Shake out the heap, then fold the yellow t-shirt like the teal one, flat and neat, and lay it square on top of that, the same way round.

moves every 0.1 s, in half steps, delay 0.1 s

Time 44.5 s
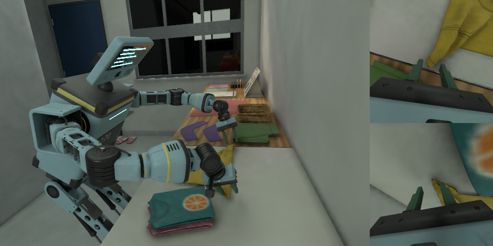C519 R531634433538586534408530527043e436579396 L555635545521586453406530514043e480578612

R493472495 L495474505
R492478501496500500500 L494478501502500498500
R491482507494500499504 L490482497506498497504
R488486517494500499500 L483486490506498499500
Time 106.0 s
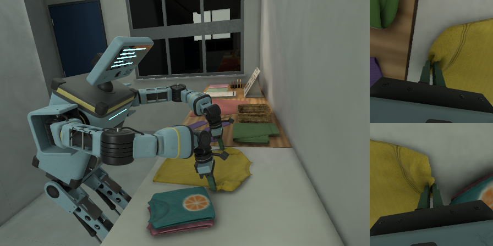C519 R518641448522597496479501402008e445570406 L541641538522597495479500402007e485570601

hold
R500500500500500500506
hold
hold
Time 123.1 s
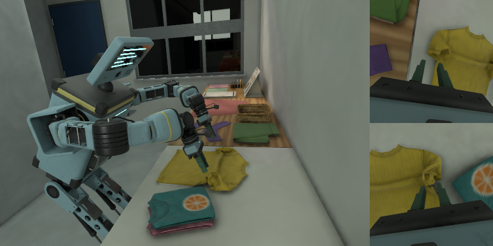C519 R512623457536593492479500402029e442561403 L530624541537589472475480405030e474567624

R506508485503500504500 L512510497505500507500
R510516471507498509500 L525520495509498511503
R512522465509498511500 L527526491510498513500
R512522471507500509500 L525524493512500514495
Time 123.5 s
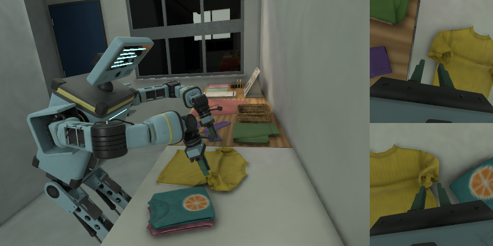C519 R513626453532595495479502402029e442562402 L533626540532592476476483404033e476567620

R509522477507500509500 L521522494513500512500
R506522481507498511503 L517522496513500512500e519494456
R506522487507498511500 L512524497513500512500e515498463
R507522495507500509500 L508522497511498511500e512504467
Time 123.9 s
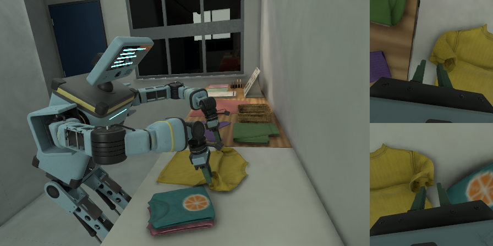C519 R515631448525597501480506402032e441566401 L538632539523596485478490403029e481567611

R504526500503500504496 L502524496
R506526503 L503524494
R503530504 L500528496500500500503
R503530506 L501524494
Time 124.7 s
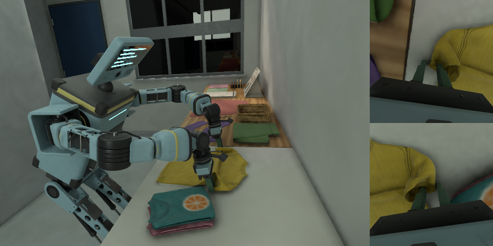C519 R517641449522598503480507402027e443572403 L539641538518598488479492403028e484571604

R500500500500500500493 L500500500500500500493
hold
hold
hold
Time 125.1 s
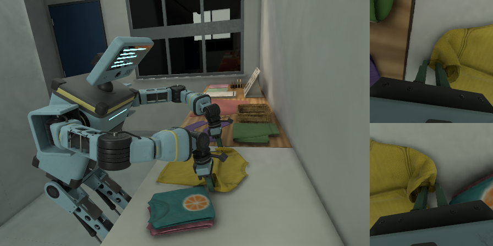C519 R517641449522598503480507402021e443572403 L539641538518598488479492403021e484572604

R500500498500500500493 L500500500500500500493
hold
L502500502
hold
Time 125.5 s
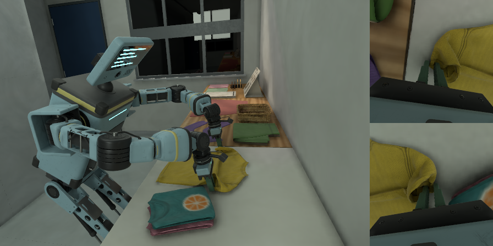C519 R517641449522598503480507402014e443572403 L539641538518598488479492403014e484571604

R500500500500500500495 L500500502500500500495
R498500498
L500500502500500500497
hold
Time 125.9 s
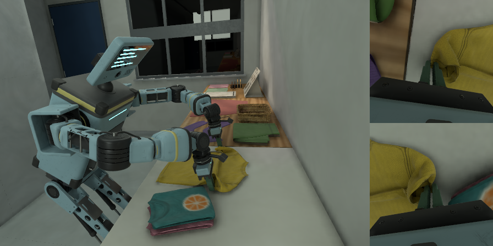C519 R517641448522598503480507402007e443572403 L539641538518598488479492403003e483572604

L500500500500500500506
R500500500500500500495 L500500500500500500495
hold
R500500498
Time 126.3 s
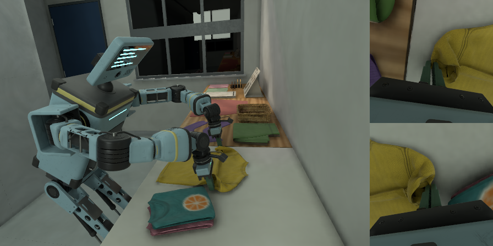C519 R517641448522597503480507402002e443572403 L539641538518598488479492403002e483571604

hold
hold
L502500502
R500498500
R500498498 L500498502
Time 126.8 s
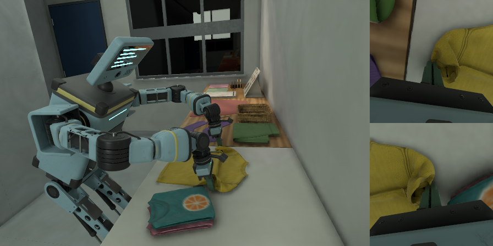C519 R517641448522597503480507402002e443572403 L539641538518598489479493403002e483571604

R500496498
L500498500
hold
hold
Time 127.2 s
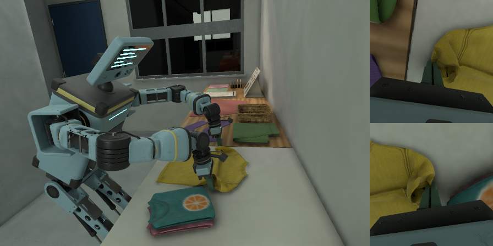C519 R517640448522597503480507402002e443571403 L539640539518598488479492403002e483571605

hold
R507492491498496498500 L508492503500506496500
R514486482497490496500 L515484506503510492500
R517482480495488495500 L519482506503512492500
R517484480495488495500 L519486506501512492500
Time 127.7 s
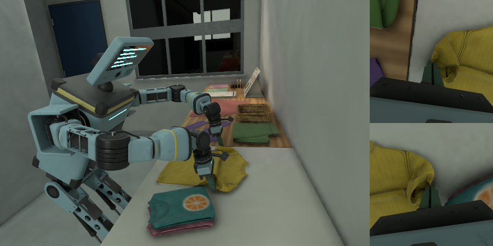C519 R518639446524597502483507402002e442571402 L541639539521597489475494403002e483571605

R519488480495488493500 L519488506501512492500
R517492480495488493500 L519492506501512492500
R515496478495490493500 L519496506501510492500
R515498478497494494500 L519500508501508492500
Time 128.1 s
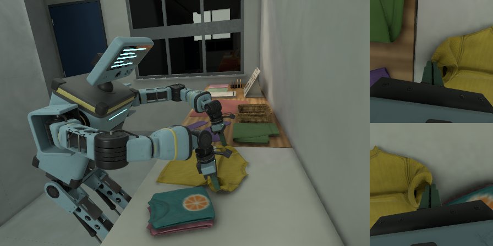C519 R522636442527596501493503400002e442570402 L545636541525596487466497406002e483570606

R515500480497494496500 L519500506501508494500
R512500481497492496500 L519500506500508496500
R512502481498492496500 L517500506501506494500
R513502479498494496500e498494498 L519502506501506494500
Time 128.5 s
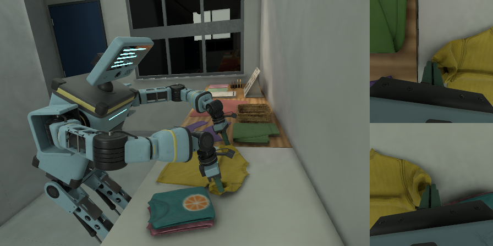C519 R525636437531595500498501400002e441570401 L549636542528595486460499408002e483570606

R512502481497494496500e496494498 L519502506501508494500
R512500481497492496500 L519502506501508494500
R510504481497492496500 L519504508501506494500
R510504481497492494500 L519504506501506494500
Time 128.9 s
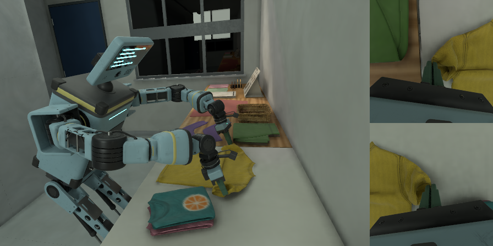C519 R528636433534594500504499400002e441570400 L553636544532594485455501411002e483571606

R510504481497494494500 L521504507501508494500
R508504483498494496500 L519504506501508494500
R505504489498496498500 L512502503
hold
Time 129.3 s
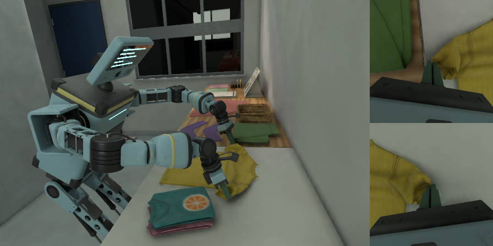C519 R530637429538593500509497400002e440571399 L558637545535592484450504413002e483572605

L500500500
hold
hold
R500510498 L500506502
R500516496502500500514 L500510502500500502500
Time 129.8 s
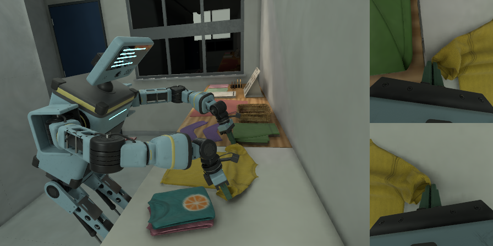C519 R530638428538592500509496401002e439571399 L558638545535592484450504413002e483572605

R501512494502500500508 L500510502
R501502492500500500516 L500506502
hold
R500496496500500500504
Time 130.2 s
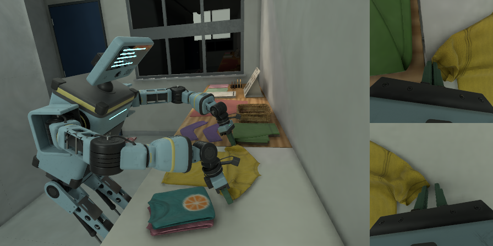C519 R530640427538592501509497401020e439573399 L558639546535592484450503413002e483573605

R498486498
R498472500500500500503
R496456502
R492448501500500500503
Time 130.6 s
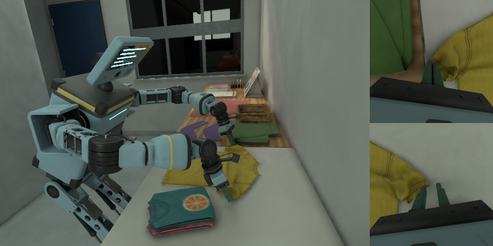C519 R530634427538592501510497401025e438570398 L558639546535592484450503413002e483573605

R492450501
R492460501
R489472509500502504500
R486482516501506508500
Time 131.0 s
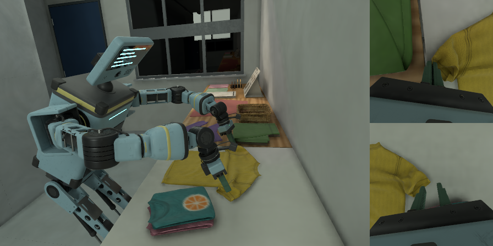C519 R527625427537593500509497400028e437566396 L558639546535592484450503413002e483573605

R482486530501506508500
R479486540499506508505
R476488551499506508500
R474490561501506508500
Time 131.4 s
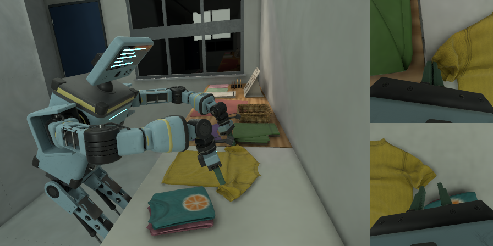C519 R524622434532595499505497400033e438563398 L558639546535592484450503413002e483573605

R471492569501506508500
R471492573501508510500e523482529
R470492579501508510500e524482533
R468494581501506508500e526488535
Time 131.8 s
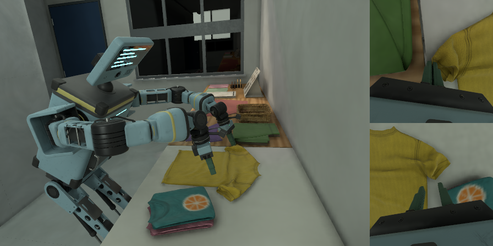C519 R516620452525597498499498400033e443560405 L558639546535592484450503413002e483574605

R468496581501506508503e526488537
R470496577501506508500
R473498573501506508500
R473498571501506508497
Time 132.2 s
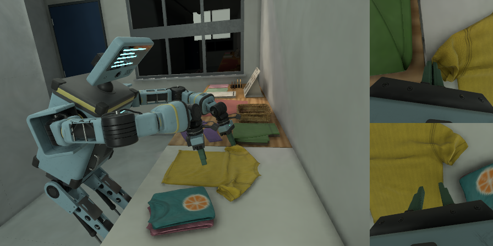C519 R510619467520598497495498400036e447558411 L558639546535592484450503413002e483574605

R474500567501506508500
R476502564501504506500
R478504562502504504500
R478504562502504504500
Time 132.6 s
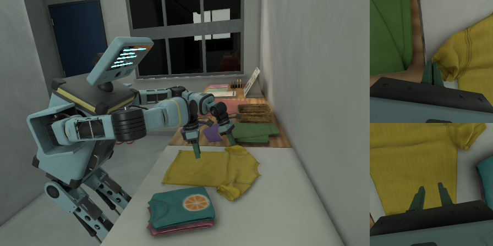C519 R505619482514599497491498400033e452557420 L558639546535592484450503413002e483573605

R476504562502504504500
R476506562502504504500
R478508562501504506500
R478510562501504506500
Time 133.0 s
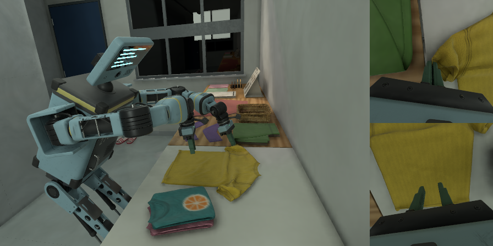C519 R500620495511599497488499401033e456558428 L558639546535592484450503413002e483573605

R478512564503504504500
R478512562503504504500
R478512562502502504500e510502550
R478514562502502504500
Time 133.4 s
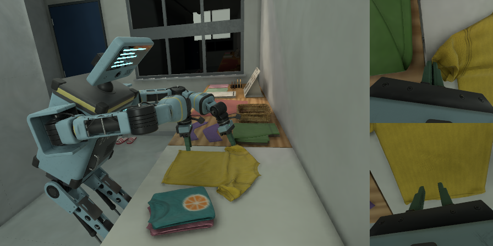C519 R495623509507600498485499401033e459560439 L558639546535592484450503413002e483573605

R478514562502504504500
R478518562502504504500 L500502500
R480516562502504504500
R480518562502504504500
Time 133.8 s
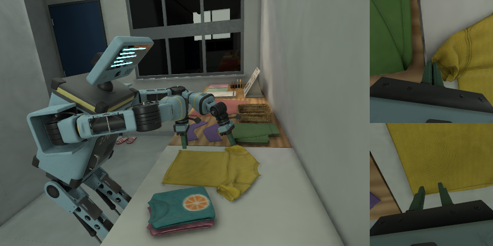C519 R490626523504600499482500402033e461561450 L558639546535592484450503413002e483573605

R481520560502504504500
R481520556503504504500
R488512535
hold
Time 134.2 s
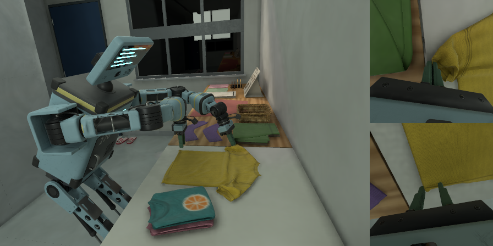C519 R486630535500600500479500402033e461565462 L558639546535592484450503413002e483573605

R500500500500500500500
hold
R500502502500500500503
R501516512502500500500
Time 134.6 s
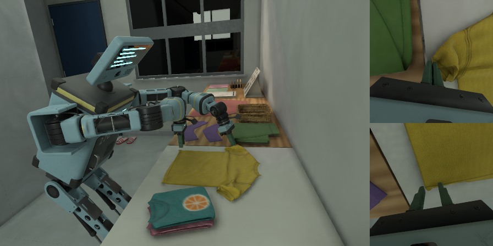C519 R486630536500600500479500402033e461566463 L558639546535592484450503413002e483573605

R499530522502500500497
R499532522504500498500
R500528516
R499522506e500528502
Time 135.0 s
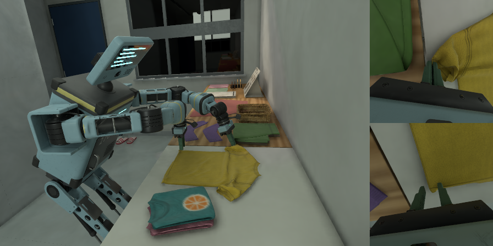C519 R486636540500600503479503402031e460569466 L558639546535592484450503413002e483573605

R500518502e500530500
R500514500
R502510500
R500506500
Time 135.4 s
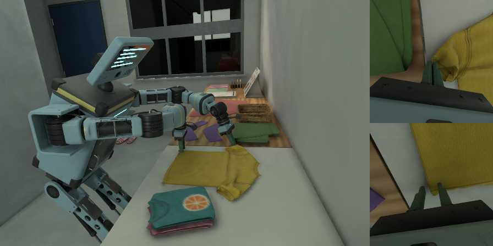C519 R486640540500600503479503402031e460574467 L558639546535592484450503413002e483573605

hold
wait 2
R500502500
hold
R500504500
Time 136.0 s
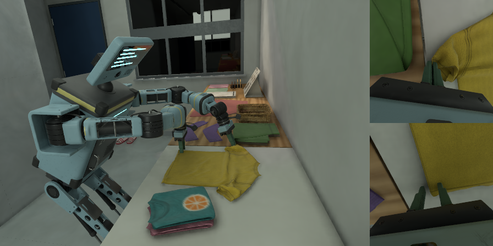C519 R486640540500600503479503402031e460574467 L558639546535592484450503413002e483573605

R500504500
R500504500
R500504500
R500504500500500500492
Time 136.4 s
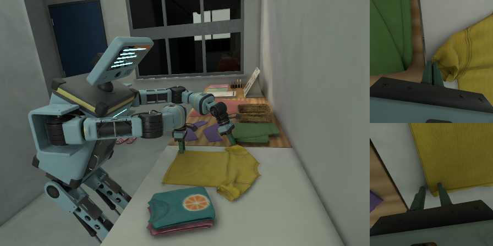C519 R486641540500600503479503402031e460575467 L558639546535592484450503413002e483573605

hold
hold
hold
R502504500502500500492
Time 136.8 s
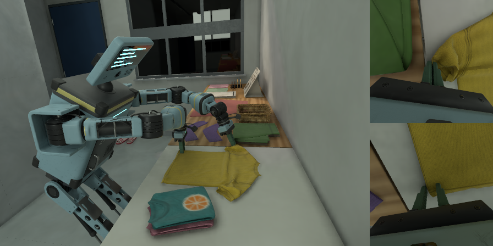C519 R486641540500600503479503402023e460575467 L558639546535592484450503413002e483573605

hold
hold
hold
R500504500500500500494
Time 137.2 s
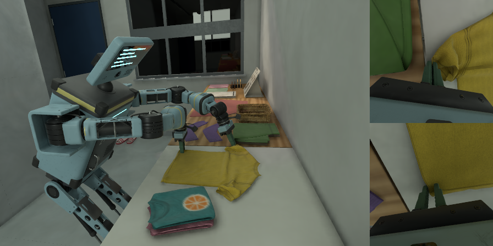C519 R486641540500600503479503402015e460575466 L558639546535592484450503413002e483573605

hold
R500504500500500500497
hold
hold
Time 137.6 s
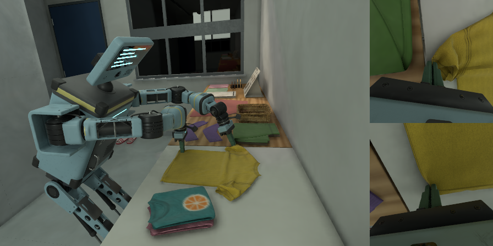C519 R486641540500600503479503402003e460575466 L558639546535592484450503413002e483573605

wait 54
L500498500
R500502502 L500496500
R500498502 L500494500
R498496500502500498500 L500490496498498502500
R498492496504498498500 L499480490496496502500
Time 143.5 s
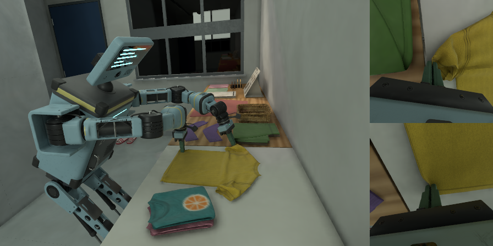C519 R486641540500600503479503402003e460575467 L558638546535592484450503413002e483573605

R497488494506498499500 L496470481494494499500
R495486491506500499500 L493464477494494499500
R495486489504500498500 L493460475494496499500
R495486489504500498500 L493458473494496501500
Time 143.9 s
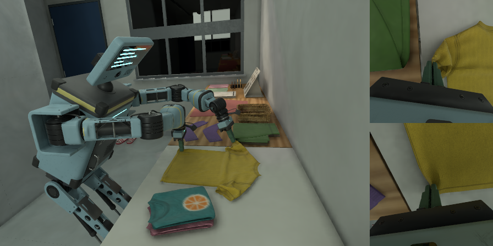C519 R485638539502600507479508402003e461574462 L557631542536592481454499411002e483571605

R497486490506500499500 L494458469494494501500
R497484490508500499500 L492458467494492501500e504476486
R495484487508500499500 L490460463492492501500e501474488
R495486487506500499500 L489458460492494499500e501478488
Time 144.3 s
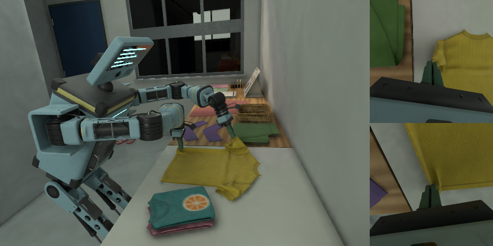C519 R484635536503599512480513403003e461573457 L556622535536591478459495409002e484567603

R495486487506500499500 L489462460492494501500
R497486488508500499500 L489464458490492501500
R495488487508500499500 L489468458490492501500
R496488485508500499500 L489468458490494501500
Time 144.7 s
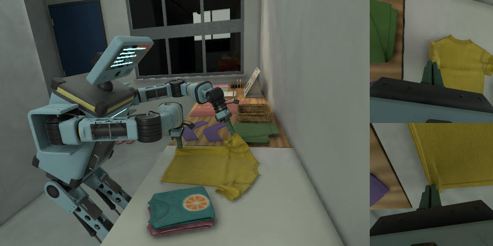C519 R483632533504598518480518404003e461572450 L553614525537589474464488407002e484563600

R498488486508500499500 L489470458492492501500
R497490488508500499500 L487474456492492501500
R495492487508500499500 L487480456490492501500
R496494485508500499500 L489486456490492501500
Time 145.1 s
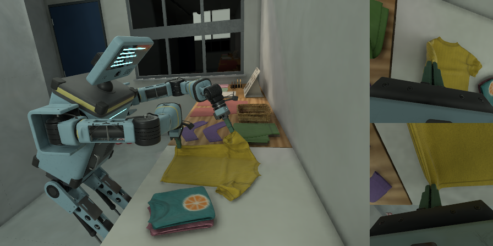C519 R482629530505597524480525405003e460572444 L551608516538588471470482406002e485560595

R495498487508500497500 L489498458490492501500
R495502487508500497500 L489508458490492501500
R496504485508500499500 L489520456490494501500
R498504486508500499500 L489524456490494501500
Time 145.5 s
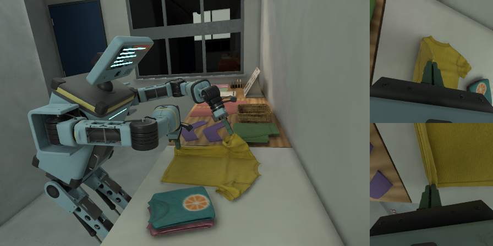C519 R481629527507595531480532407003e459574435 L548608505540585466476474407002e486562590

R498506486508500499500 L489530458490492503500
R495508487508500499500 L489532458490492503500
R495510487508500499500 L489532458492492501500
R495510487508500497500 L489534458492494501500
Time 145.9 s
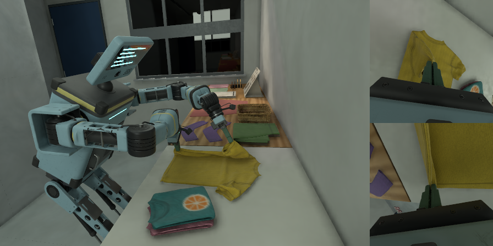C519 R481631525508593536481537409003e457576431 L546614497540583462481467407002e487565586

R495512487506500499500 L489536458490494501500
R495516487506500499500 L491540461490492501500
R497516488508500499500 L490540463492494501500
R497512488508500499500 L490538467492494503500
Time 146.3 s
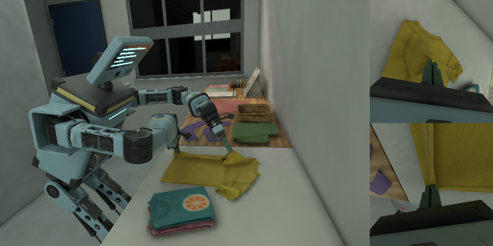C519 R480634522509591541481542411003e455579426 L544623488542581459486461409002e487570580

R497510490506500499500 L490534469492494503500
R499510492504500498500 L491532471494496501500
R497510492504500498500 L493530471494496501500
R497510492506500499500 L493530475494496501500e498512482
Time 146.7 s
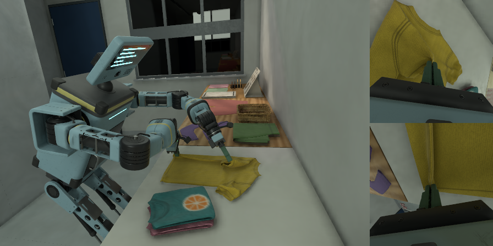C519 R479636519510588546481547414003e452582420 L542631481542579456491455411002e487576574

R499510492506500499500 L493528477494496501500
R499506492504500498500 L496522479494496501500
L497514488
R498502500 L498506496
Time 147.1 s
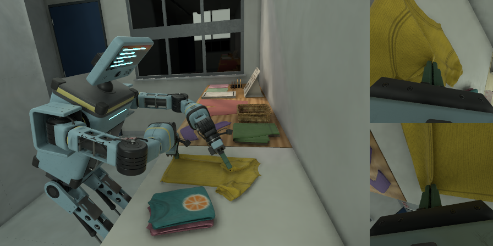C519 R479637518511587549482550415003e451584417 L540636476542578454493452413002e487579571

hold
hold
hold
R497500492 L503500504
R494500481 L505500509500498498500
